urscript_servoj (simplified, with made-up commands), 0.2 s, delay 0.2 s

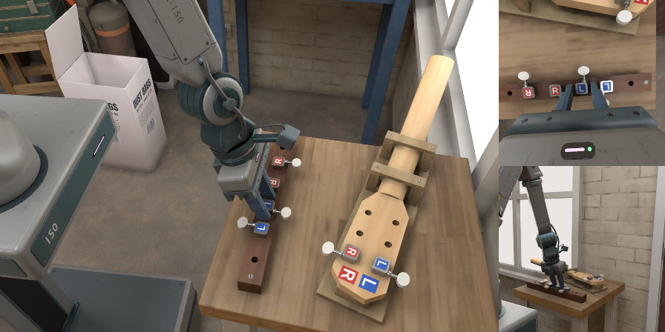R joints -14 29 -8 132 -42 1 55, 499 34 47, 33 -4 -94, -10 -99 0, 34. Torso joints 571. Camera 541 -380 588, -11 67 -73, 99 13 -3
servoj([-0.2391, 0.5113, -0.1413, 2.2986, -0.7295, 0.0136, 0.9593])
rq_move(177)
set_torso([0.571])

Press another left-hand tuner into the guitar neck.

servoj([-0.2443, 0.5135, -0.1478, 2.3007, -0.7322, 0.0055, 0.9556])
rq_move(255)
